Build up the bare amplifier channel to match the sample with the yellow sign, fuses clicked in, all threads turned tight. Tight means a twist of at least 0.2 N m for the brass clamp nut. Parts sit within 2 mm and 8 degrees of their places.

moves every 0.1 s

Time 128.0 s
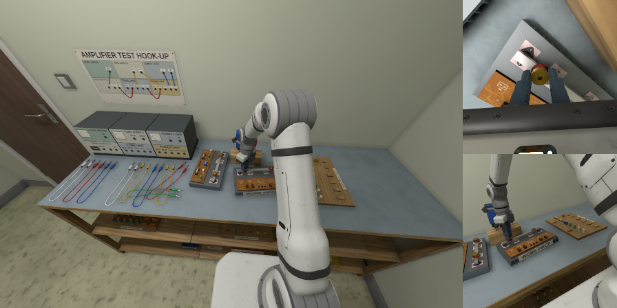C543 R514661395500600501570500572025e525541327

R500500500500538500500
R500500500501547500500
R500500500501548500500
R500500500500548501500
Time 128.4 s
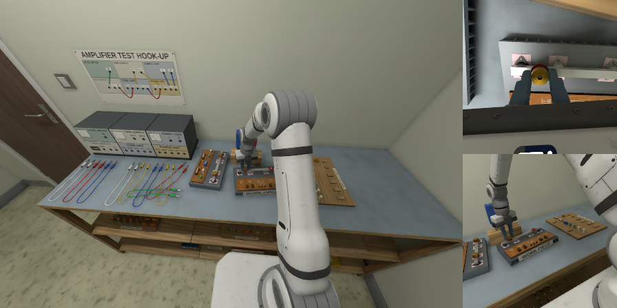C543 R514661395500600501599500511025e525540327

R500500500500548501500
R500500500500548500500
R500500500500548500500
R500500500500548500500
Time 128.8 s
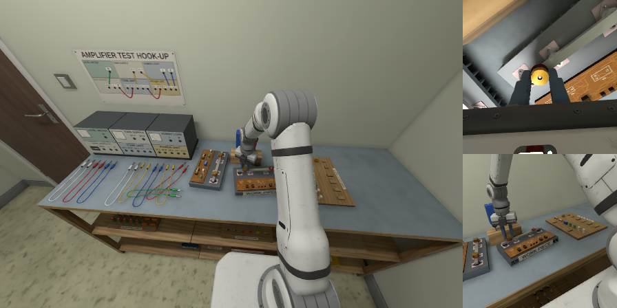C543 R514661395500600501581501442025e525540327

R500500500500545500500
R500500500500528501500
R500500500500510500500
hold
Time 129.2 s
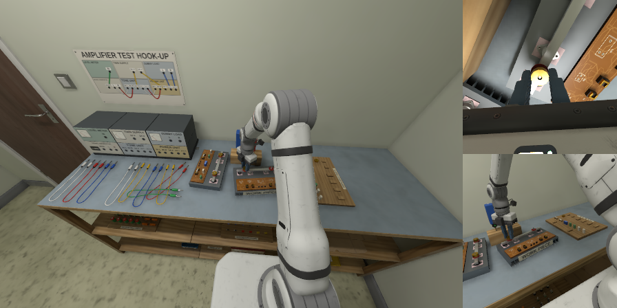C543 R514661395500600501557501418025e525541327

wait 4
R500501500
hold
hold
R500501500500500500510
R500501500500500500508
hold
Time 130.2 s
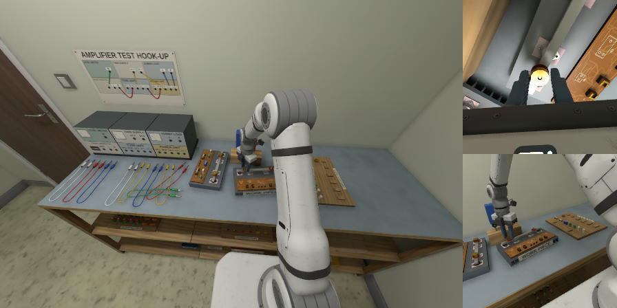C543 R514661395500600501557501418033e525541327

hold
R500500500500489500500
R500499500500470500500
R500499500500456500500
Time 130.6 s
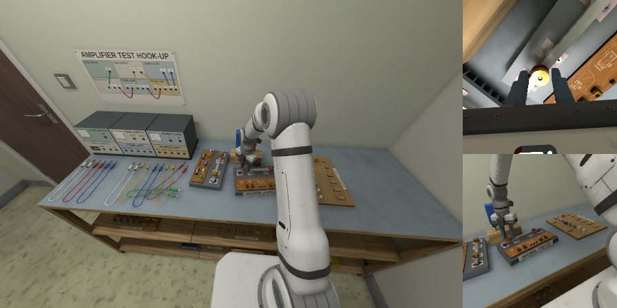C543 R514661395500600501579501438033e525541327

R500499499500452500500
R500500499500452500500
R500500500500452500500
R500499500500452500500
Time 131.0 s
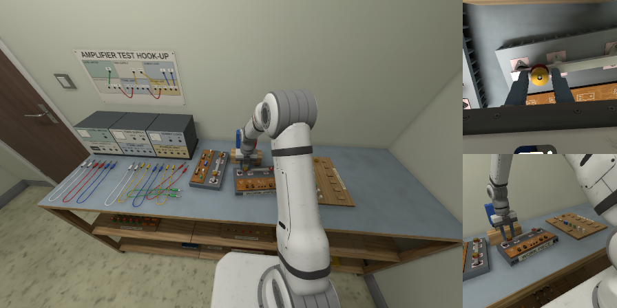C543 R514661395500600501600500497033e525541327

R500499500500452500500
R500499500500452500500
R500500500500451500500
R500500500500462500500
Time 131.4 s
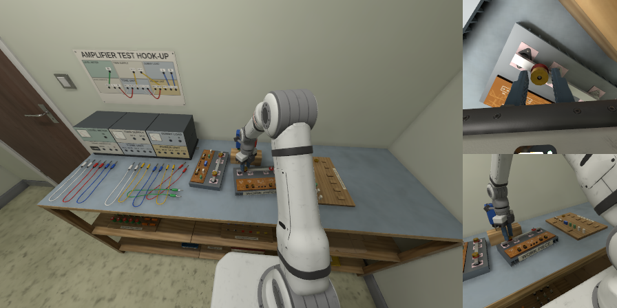C543 R514661395499600501571500570033e525540327

R500500500500482500500
hold
hold
R500499500500500500480
hold
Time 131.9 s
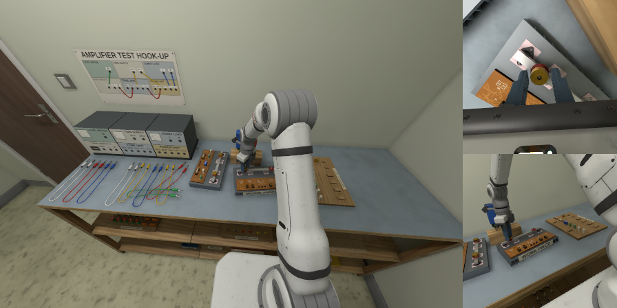C543 R514661395499600501565500576033e525541327

hold
hold
hold
hold
R500500500500504500500
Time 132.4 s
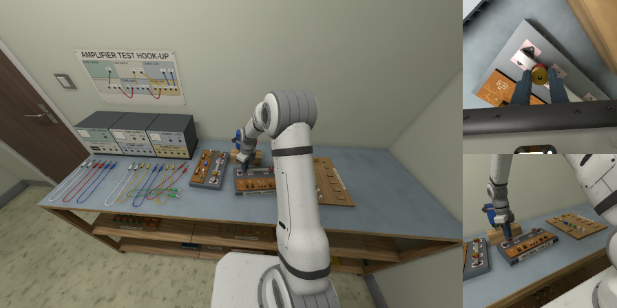C543 R514661395499600501565500576024e525540327

R500500500500521500500
R500500500500539500500
R500500500500547500500
R500500500500548500500
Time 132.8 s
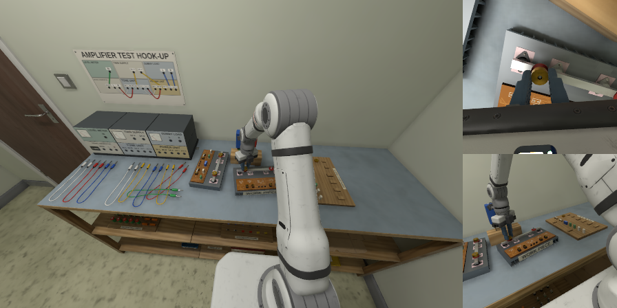C543 R514661395499600501593500537024e525540327

R500500500500549500500
R500500500500549500500
R500500500500549500500
R500500500500549500500
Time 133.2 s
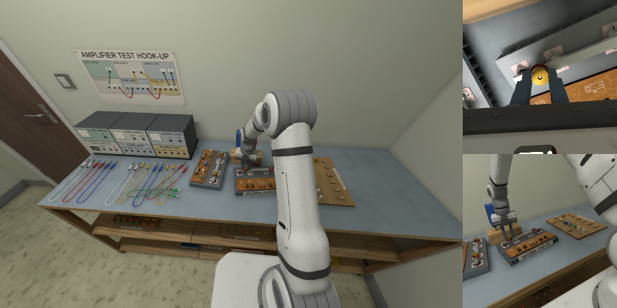C543 R514661395500600501594501465024e525540327

R500500500500548500500
R500500500500545500500
R500500500500528500500
R500500500500510500500
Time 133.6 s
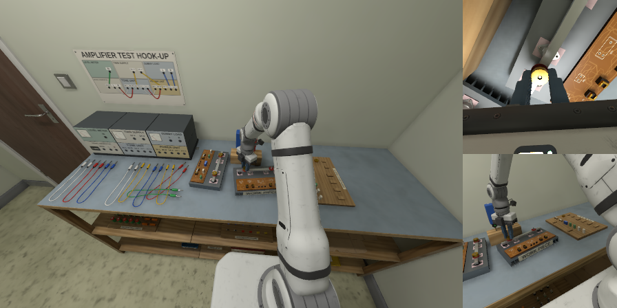C543 R514661395500600501557501418024e525540327

hold
hold
R500500500500500500510
hold
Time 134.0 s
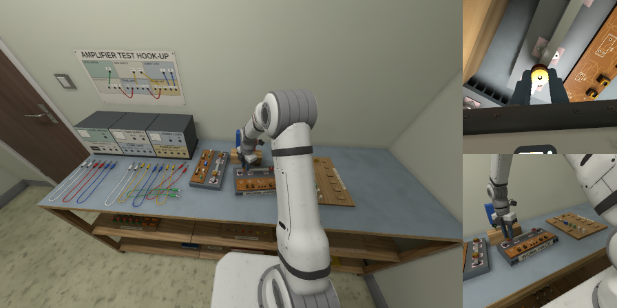C543 R514661395500600501555501417025e525540327

hold
hold
R500500500500497500500
R500500500500479500500
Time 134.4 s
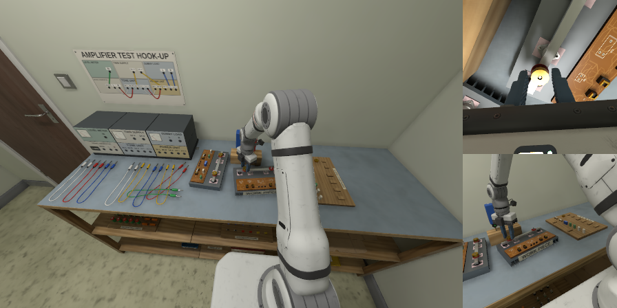C543 R514661395500600501557501418034e525540327

R500500500500461500500
R500500500500453500500
R500500500500452500500
R500499500500452500500
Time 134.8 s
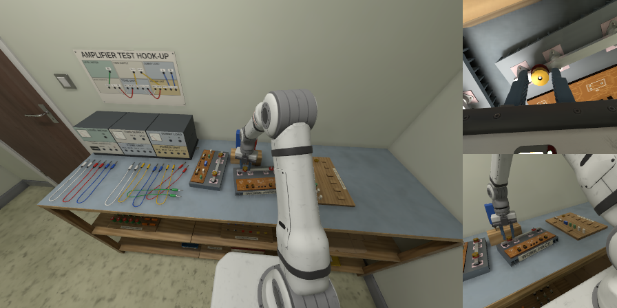C543 R514661395499600501598501478034e525541327

R500499499500451500500
R500500499500451500500
R500500500500451500500
R500500500500451500500
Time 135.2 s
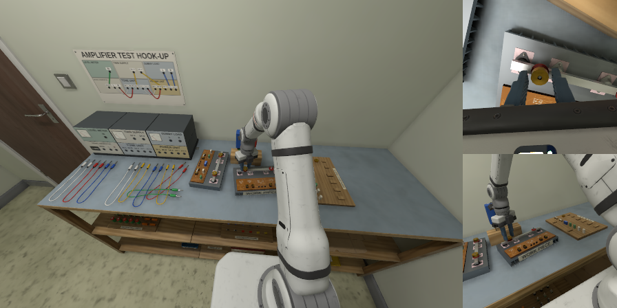C543 R514661395499600501587500550034e525540327

R500500500500455499500
R500500500500472499500
R500499500500490500500
hold
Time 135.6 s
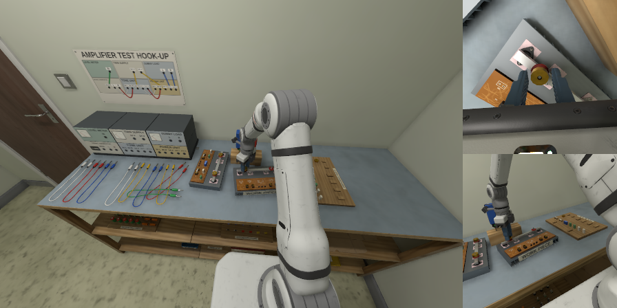C543 R514661395500600501565500576034e525541327

hold
R500500500500501500480
hold
hold
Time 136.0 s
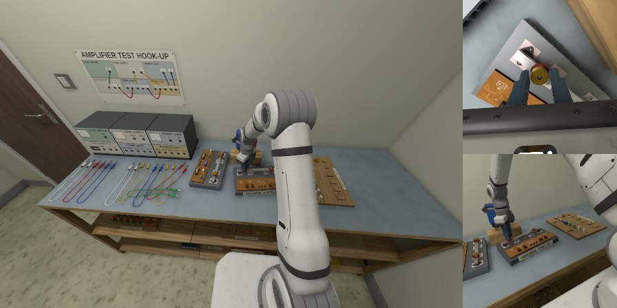C543 R514661395500600500565500576026e525541327

hold
hold
hold
R500500500501503500500
R500500500501520500500
